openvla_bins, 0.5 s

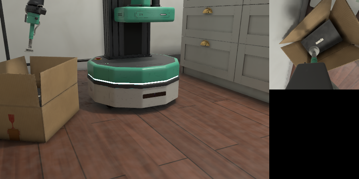R -479 -171 1127, -18 97 15, 64 0 77, 40. Camera 508, 0 -96 -29

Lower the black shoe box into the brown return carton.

128 127 128 128 128 128 255
